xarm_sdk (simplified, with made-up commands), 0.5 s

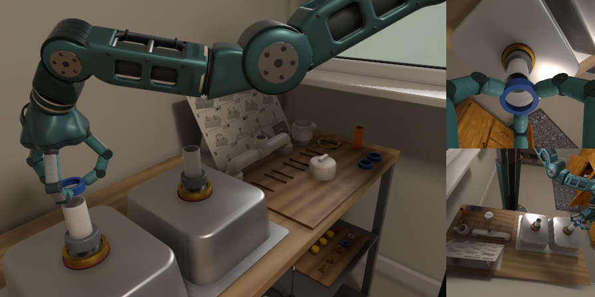R 704 40 250, -1 -1 -100, -94 35 1, 39, tips 0 -29 136, 23 13 135, -24 14 135. Base. Camera 431 532 553, 3 -90 -43, -100 -2 -4
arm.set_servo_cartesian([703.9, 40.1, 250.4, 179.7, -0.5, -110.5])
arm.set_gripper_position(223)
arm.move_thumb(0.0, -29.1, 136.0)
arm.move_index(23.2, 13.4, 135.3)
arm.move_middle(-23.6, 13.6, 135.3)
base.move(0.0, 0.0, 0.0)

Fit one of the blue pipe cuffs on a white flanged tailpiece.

arm.set_servo_cartesian([706.1, 40.3, 244.1, 179.9, 0.1, -110.2])
arm.set_gripper_position(139)
arm.move_thumb(0.0, -16.9, 129.9)
arm.move_index(6.4, 3.5, 124.2)
arm.move_middle(-5.7, 3.7, 124.3)
